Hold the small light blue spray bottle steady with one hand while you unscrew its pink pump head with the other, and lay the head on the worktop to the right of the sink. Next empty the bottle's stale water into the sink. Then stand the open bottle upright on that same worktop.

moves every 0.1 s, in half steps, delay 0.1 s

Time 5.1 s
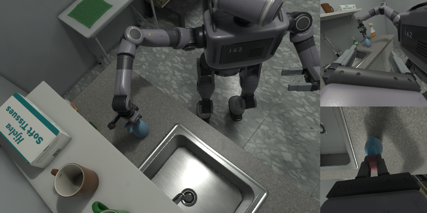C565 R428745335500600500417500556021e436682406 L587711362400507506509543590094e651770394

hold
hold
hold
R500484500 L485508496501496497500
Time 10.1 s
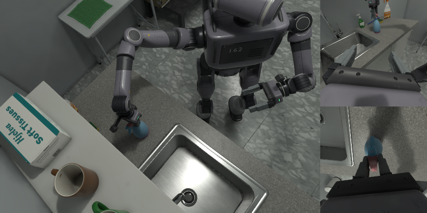C565 R428746335500600500408500539022e435684406 L553734351406529482493534594094e638774392

R500500500
hold
hold
hold
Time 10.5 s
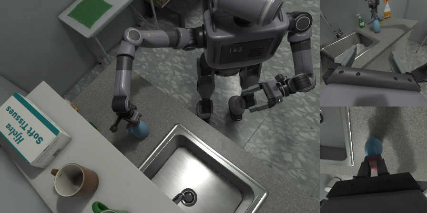C565 R428746335500600500408500539021e435684406 L553734351406529482493534594094e638774392

hold
hold
R500484500 L494504499
R500466500 L488508496501498497500
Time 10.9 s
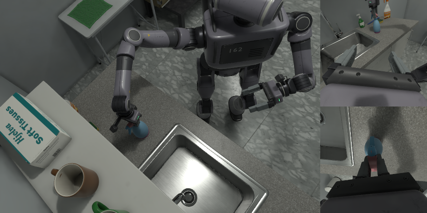C565 R428746335500600500408500539021e435684406 L553734351406529482493534594094e638774392

R503450498 L482512495502496496500
R507446500500504500500 L479514495502494496500
R526450502499528498500 L473518492502494496500
R547460502499556496500 L469520490503492493500
